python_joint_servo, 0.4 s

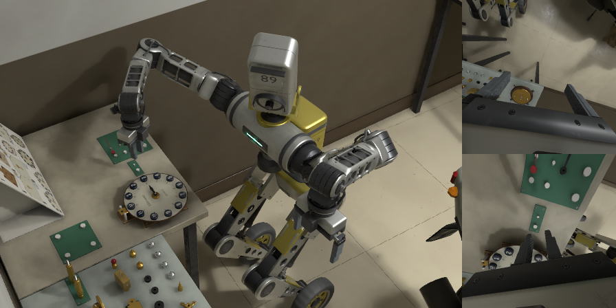R joints 124 64 -110 115 -72 93 117, 378 -273 82, 0 1 -100, -92 -39 0, 25. L joints 0 143 4 67 140 -111 -11, 325 466 334, 0 0 -100, 0 100 0, 110. Torso joints 234. Base. Camera 1021 1009 1469, -45 -55 -70, -78 62 1
right.servo_j([2.163, 1.113, -1.915, 2.013, -1.255, 1.631, 2.041])
right.gripper.move(0.025)
left.servo_j([0.004, 2.492, 0.071, 1.166, 2.442, -1.935, -0.199])
left.gripper.move(0.110)
torso.move(0.234)
base.move(0.000, 0.000, 0.000)

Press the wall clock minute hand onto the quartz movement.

right.servo_j([2.157, 1.420, -1.898, 1.991, -1.385, 1.765, 1.499])
left.servo_j([0.004, 2.492, 0.071, 1.166, 2.441, -1.934, -0.199])
